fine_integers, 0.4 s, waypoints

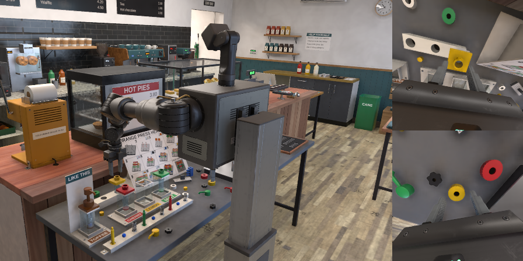R 383 -382 46, 0 0 -100, 70 -71 0, 58. L 632 105 154, 0 0 -100, 7 -100 0, 46. Base. Camera -676 1013 856, 62 -73 -29, -75 -66 3
38312,-38186,4636,-29054,-11882,3,5753,63213,10548,15416,-31373,-1097,-7,4556,0,0,0

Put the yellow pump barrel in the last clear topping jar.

38312,-38159,4644,-29055,-11883,6,5753,63248,10179,12507,-31371,-968,-23,4556,0,0,0
